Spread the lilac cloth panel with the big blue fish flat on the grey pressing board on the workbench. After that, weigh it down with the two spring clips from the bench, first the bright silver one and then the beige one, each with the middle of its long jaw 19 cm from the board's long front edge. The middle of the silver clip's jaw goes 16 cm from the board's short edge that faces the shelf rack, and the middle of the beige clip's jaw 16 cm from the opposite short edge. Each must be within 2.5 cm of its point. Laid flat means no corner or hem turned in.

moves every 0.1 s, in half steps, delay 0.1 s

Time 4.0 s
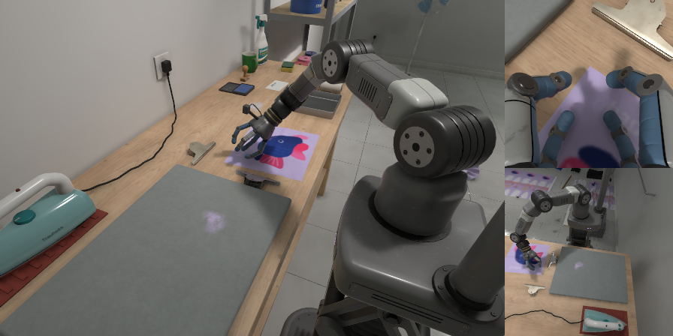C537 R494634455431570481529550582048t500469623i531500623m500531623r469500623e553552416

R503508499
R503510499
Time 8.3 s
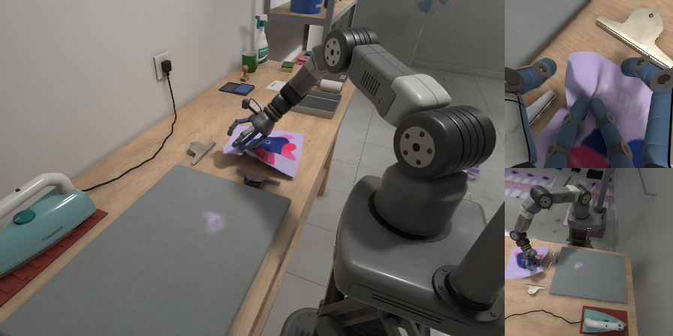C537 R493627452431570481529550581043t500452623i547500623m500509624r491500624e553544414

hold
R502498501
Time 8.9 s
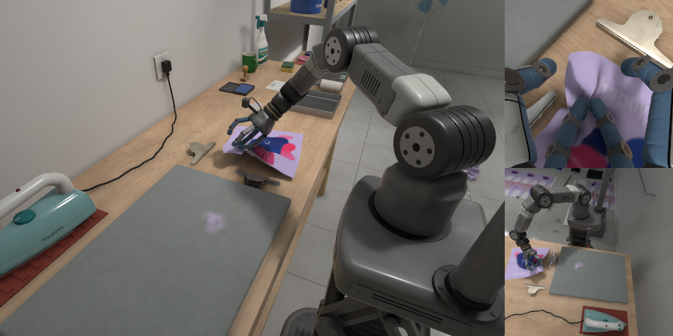C537 R493627452431570481529550581043t500452623i547500623m500509624r491500624e553544414

R513496437501490498500
R516496415501486498500
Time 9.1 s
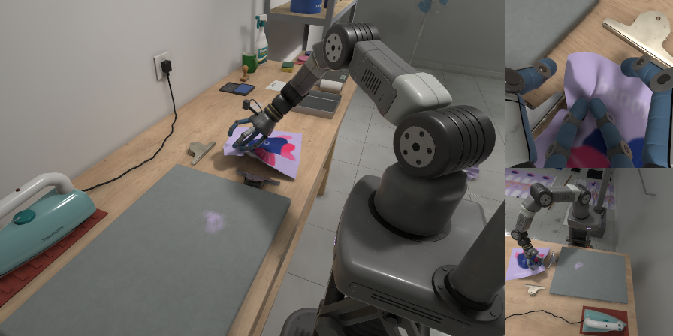C537 R495627446432570479526550582043t500452623i547500623m500509624r491500624e553540413

R518496401500484500500
R519496397501482498500
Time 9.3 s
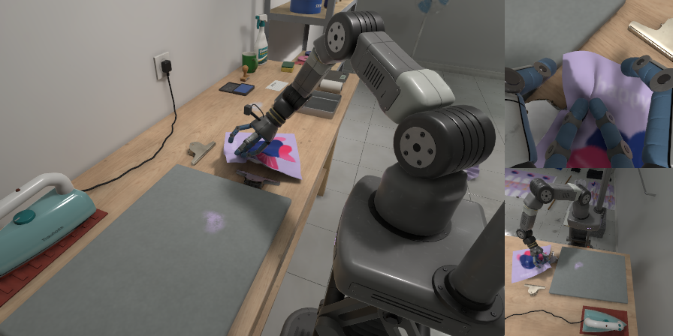C537 R497627432434570474520550584043t500452623i547500623m500509624r491500624e552534410

R518498395499480497500
R516498394499480497500
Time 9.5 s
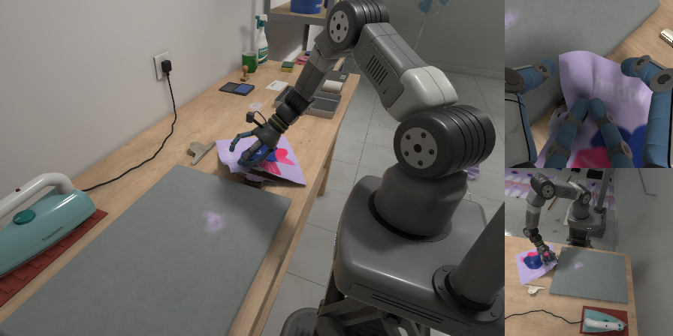C537 R499627421437571470515550586043t500452623i547500623m500509624r491500624e551530407

R513498395500480500500
R507498395500480500500
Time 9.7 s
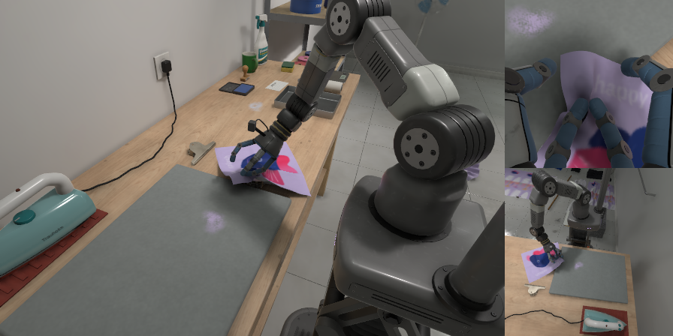C537 R500627409439571466508549587043t500452623i547500623m500509624r491500624e550526404

R499500395499482497500
R493500395499482497500
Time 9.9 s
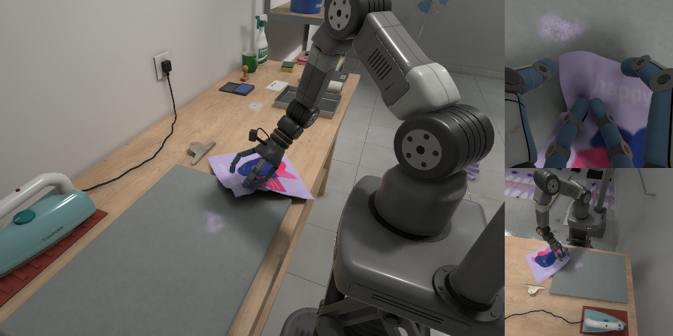C537 R499628397442572461503549587043t500452623i547500623m500509624r491500624e547523400

R486502395500484500500
R479502399500488500500
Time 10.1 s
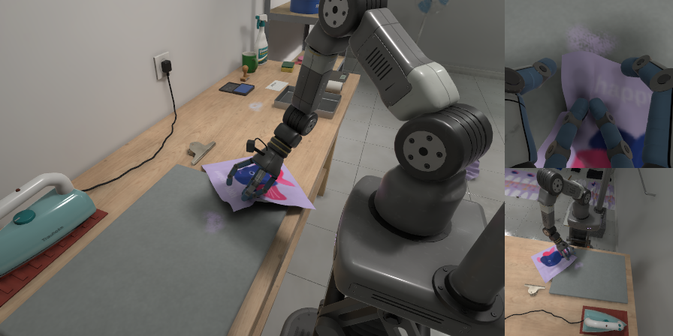C537 R498628388444572459499549587043t500452623i547500623m500509624r491500624e543522396

R474504400500490500500
R472504399500492500500
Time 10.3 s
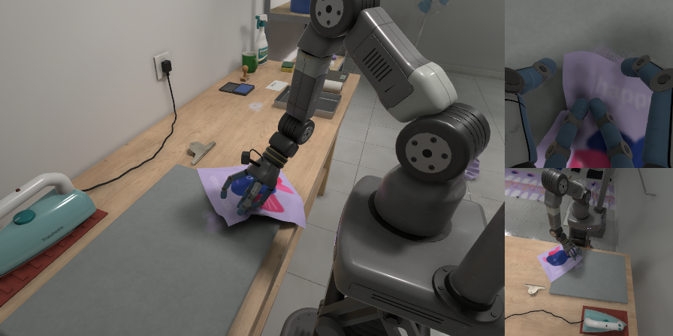C537 R494629374446572457495549587043t500452623i547500623m500509624r491500624e537521391

R470504401
R470504401
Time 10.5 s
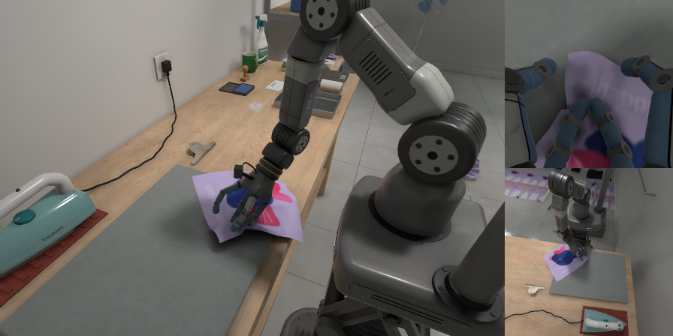C537 R491630366447572456495549587043t500452623i547500623m500509624r491500624e532521384

R470504401499502502500
R469504403499506502500
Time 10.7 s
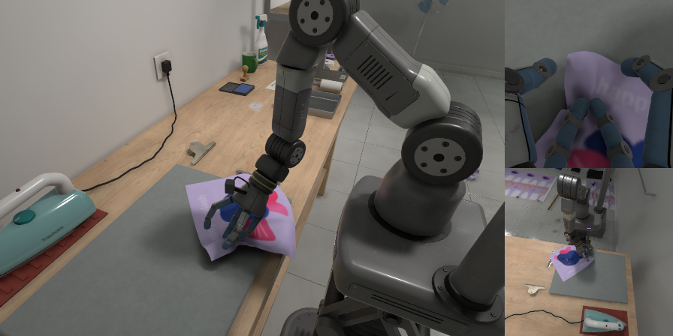C537 R488630354446572457495549587043t500452623i547500623m500509624r491500624e527521376

R469504405499510502500
R459504408497512501500
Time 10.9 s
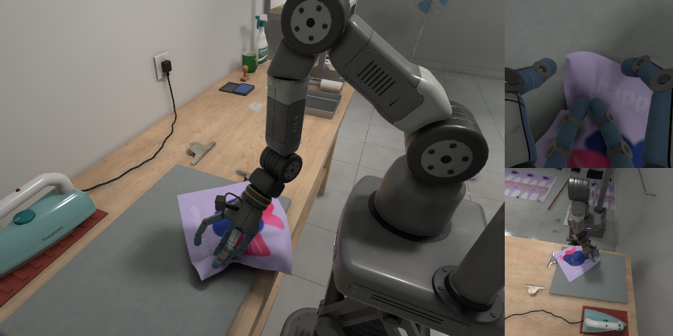C537 R483631341444572459499549587043t500452623i547500623m500509624r491500624e523522366

R446504418499514502500
R425504445499516502500
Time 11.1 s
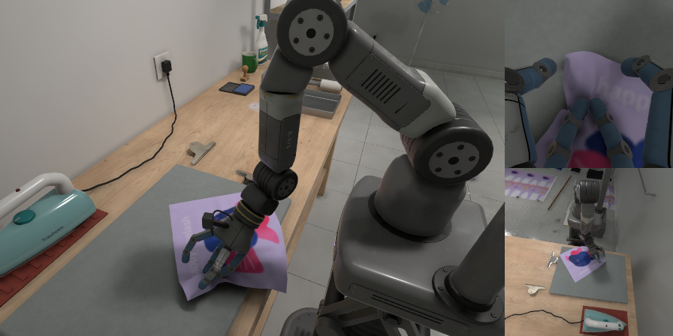C537 R478632334442572461502549587043t500452623i547500623m500509624r491500624e520523356

R411502475499516502500
R411502504499518502500
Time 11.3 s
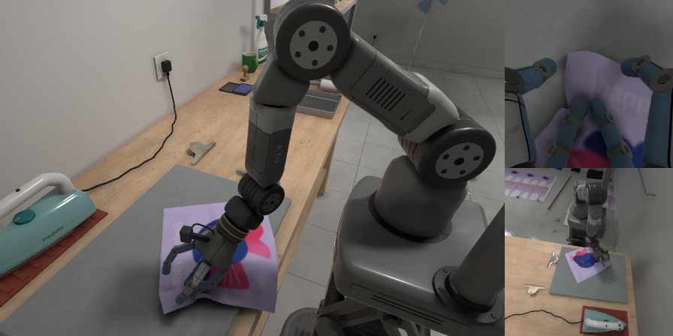C537 R465632330439571465509549587043t500452623i547500623m500509624r491500624e519526351

R416500522499520502500
R427498528499520502500
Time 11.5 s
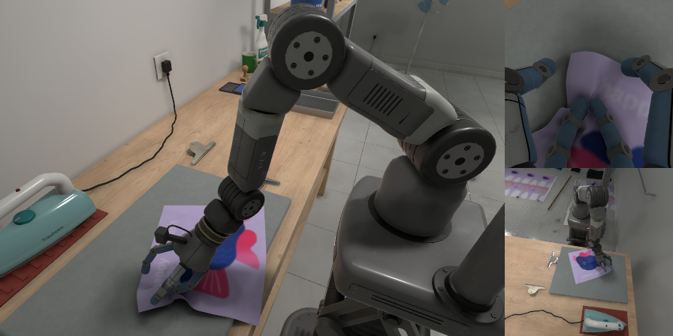C537 R456633333436571470515550585043t500452623i547500623m500509624r491500624e517528351

R437498527499520502500
R447500521499518502500
